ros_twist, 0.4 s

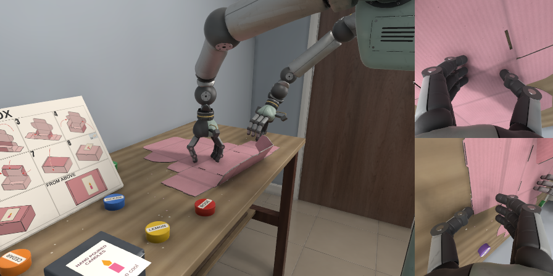R 565 -263 34, 12 58 -81, -8 81 57, 42, tips 0 -30 144, 23 30 146, 0 30 147, -23 30 147. L 591 63 20, -1 -1 -100, 49 87 -1, 60, tips 0 40 144, 23 -38 147, 0 -38 147, -23 -38 146. Base. Camera -56 865 423, 59 -75 -30, -78 -63 2

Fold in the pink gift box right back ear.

right_twist: {linear: {x: 0.002, y: 0.046, z: 0.002}, angular: {x: 0.00, y: 0.00, z: 0.00}}
right_gripper: {position: 0.045}
right_thumb: {thumb_x: 0.000, thumb_y: -0.002, thumb_z: 0.001}
right_index: {index_x: 0.000, index_y: 0.000, index_z: 0.000}
right_middle: {middle_x: 0.000, middle_y: 0.000, middle_z: 0.000}
right_ring: {ring_x: 0.000, ring_y: 0.000, ring_z: 0.000}
left_twist: {linear: {x: 0.000, y: 0.000, z: 0.000}, angular: {x: 0.00, y: 0.00, z: 0.00}}
left_gripper: {position: 0.066}
left_thumb: {thumb_x: 0.000, thumb_y: 0.000, thumb_z: 0.000}
left_index: {index_x: 0.000, index_y: 0.000, index_z: 0.000}
left_middle: {middle_x: 0.000, middle_y: 0.000, middle_z: 0.000}
left_ring: {ring_x: 0.000, ring_y: 0.000, ring_z: 0.000}
cmd_vel: {linear: {x: 0.000, y: 0.000}, angular: {z: -0.002}}
